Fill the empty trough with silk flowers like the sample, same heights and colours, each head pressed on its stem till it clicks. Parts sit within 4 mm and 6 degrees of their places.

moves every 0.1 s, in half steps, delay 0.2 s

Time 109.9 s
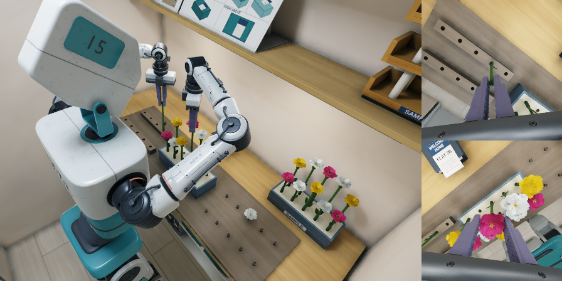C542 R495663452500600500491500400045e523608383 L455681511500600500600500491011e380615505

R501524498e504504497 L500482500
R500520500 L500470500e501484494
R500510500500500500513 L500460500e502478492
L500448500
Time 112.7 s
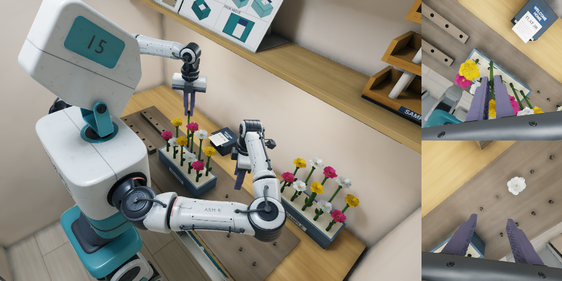C542 R542693405500600501491500400058e542630330 L489661468501600500600499491011e416599487

R553572448 L497502496499500502500
R544556459 L500500500
R529538471
R516520485
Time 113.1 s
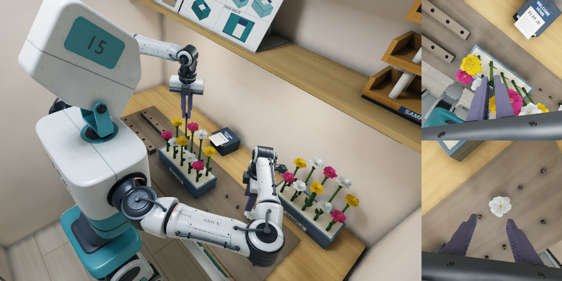C542 R555709393500600500491500400058e540637319 L487661466500600500600500491011e415598487

R504506495
hold
hold
hold
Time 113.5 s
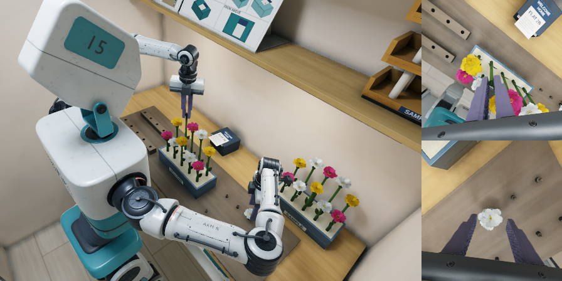C542 R559715389500600500491500400058e539639317 L487661466500600500600500491011e415598487

hold
R499498502
hold
hold
hold
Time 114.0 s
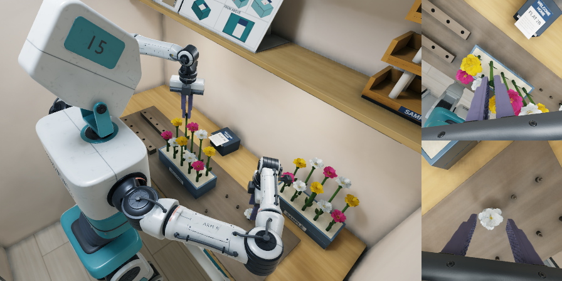C542 R559714389500600500491500400058e539639317 L487661466500600500600500491011e415598487

R499518502 L495502487
R498536504 L491504476
R499544502 L493504481
R502542501500500500492 L496508494
R500530500e502504505 L500514500
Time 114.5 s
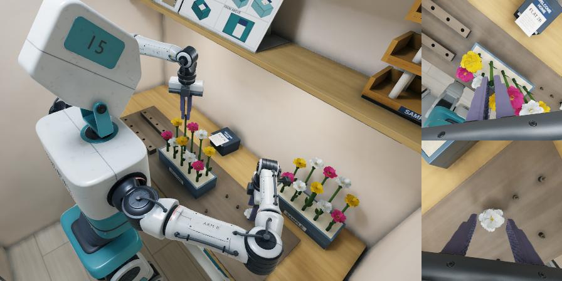C542 R558718389500600500491500400058e539640318 L486662463500600500600500491011e415598487

R500514500e501498503 L500520500
Re500498500 L500530500
R500500500500500500492 L500538500
L500534500
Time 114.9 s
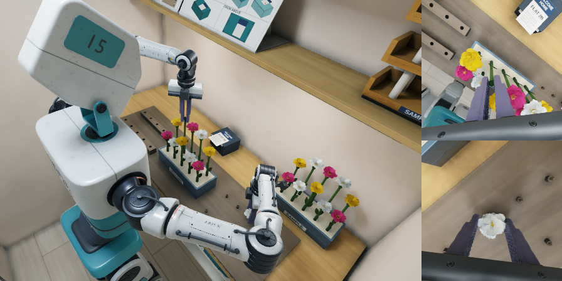C542 R558725390500600500491500400050e540641319 L486665462500600500600500491011e415598488

R500500500500500500492 L500526500500500500513
L500514500
R500500500
R500500500500500500492
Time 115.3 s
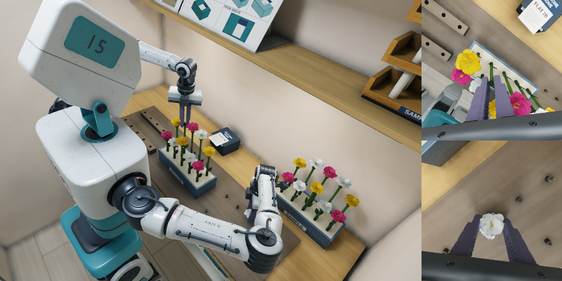C542 R558725390500600500491500400043e540641319 L486672462500600500600500491011e416601489

hold
hold
hold
R500500500500500500492 L500498500
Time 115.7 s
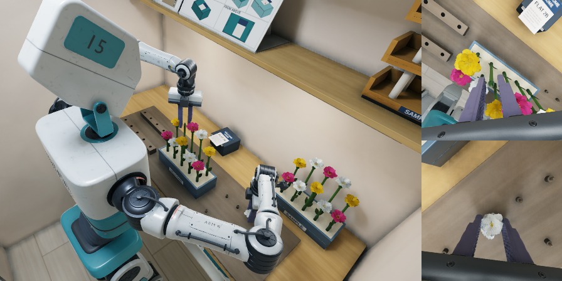C542 R558725389500600500491500400038e540641319 L486673462500600500600500491024e416601490

R500496500 L500494500
R500480500 L500478500
R498460504 L498460499
R487440514500500500492 L497442501
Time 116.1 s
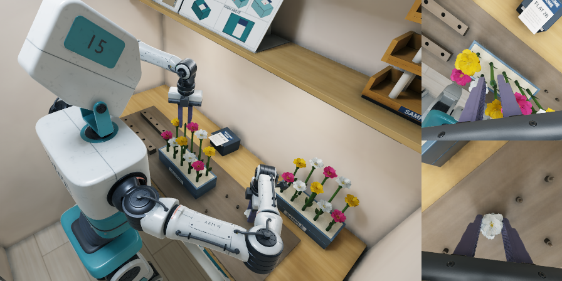C542 R558725389500600500491500400039e540641319 L486672462500600500600500491024e416601489

R473428529 L496434505
R460422543500500500492 L482454511
R452424551e508466539 L463480522e460490510
R449424553500500500492e507462547 L440498538e435498525
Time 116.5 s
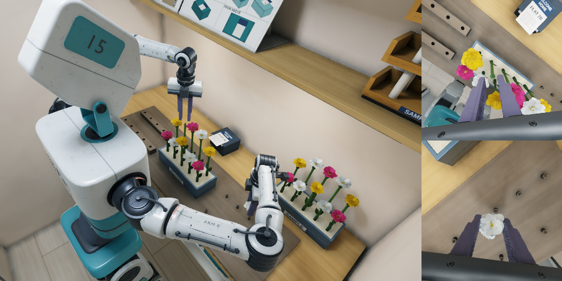C542 R556712393500600500491500400043e540638320 L485660463500600500600500491024e414597488

R449424551e505464551 L422506550500500500540e420510535
R449426553 L413512554500500500540e410518537
R450426554 L412512556500500500540e408522532
R450426554499500502500 L412510556502500501540e410526527
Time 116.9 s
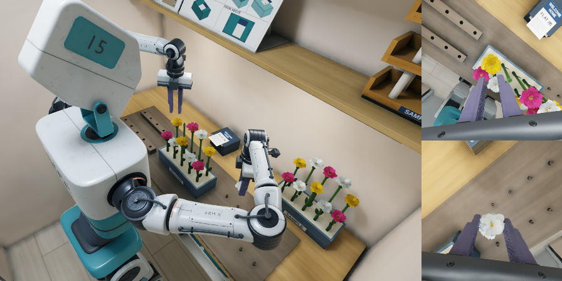C542 R545695404501600500491500400045e542630329 L473658470500600500600500491024e401597493

R450424554 L413510554501500503540e413532521
R450426554 L415510555499500502540e414536515
R450426554 L419510550499500502536e419538508
R449426553 L435508540e439530503
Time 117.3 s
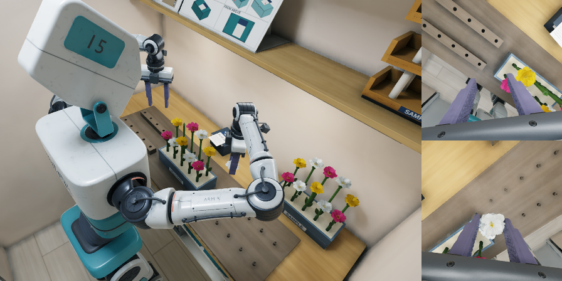C542 R534678416500600500491500400046e541621342 L454661483501600500600499491064e380603499

R449428553 L456506528
R450436556 L478502514
R446446559
R438464566
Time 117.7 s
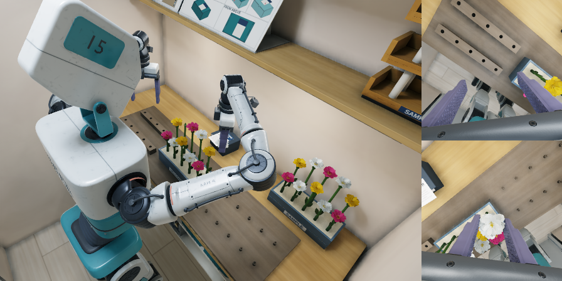C542 R522662428500600500491500400046e536612357 L439663492501600500600499491100e366611500

R433482572
R429494577e451482576
R429498577e446484574
R433498572
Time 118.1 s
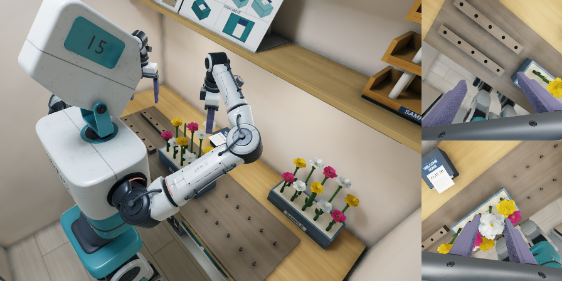C542 R509653443500600499491499400046e528606373 L438663492500600500600500491100e365611500

R441500565
R458514547
R477524525
R491518509
